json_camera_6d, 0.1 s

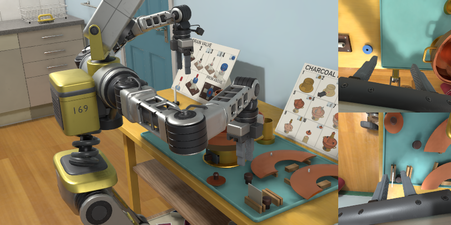R 215 131 1241, 6 93 35, 68 -29 67, 29. L 56 -171 1700, 6 93 35, 33 31 -89, 79. Base. Camera 712, -6 -93 -35
{"right": {"position": [0.215, 0.131, 1.241], "rotation": [-0.731, -0.200, 0.652, 0.680, -0.294, 0.672], "gripper": 0.029}, "left": {"position": [0.056, -0.171, 1.700], "rotation": [0.943, -0.168, 0.287, 0.327, 0.314, -0.891], "gripper": 0.079}, "base": [0.000, 0.000, 0.000]}

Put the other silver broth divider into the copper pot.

{"right": {"position": [0.228, 0.152, 1.222], "rotation": [-0.623, -0.242, 0.744, 0.780, -0.261, 0.568], "gripper": 0.029}, "left": {"position": [0.056, -0.171, 1.700], "rotation": [0.943, -0.168, 0.287, 0.327, 0.314, -0.891], "gripper": 0.079}, "base": [0.000, 0.000, 0.000]}
